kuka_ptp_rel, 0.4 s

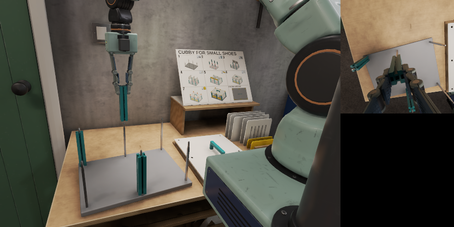R joints -11 39 24 76 -16 68 30, 554 253 296, 0 0 -100, 10 -99 0, 23. Torso joints 403. Base. Camera -166 328 453, 89 -32 -33, -32 -95 4

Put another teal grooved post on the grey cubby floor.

PTP_REL {A1 0.84, A2 1.71, A3 1.26, A4 1.76, A5 -1.85, A6 -2.85, A7 1.32}
GRIP(0.0)
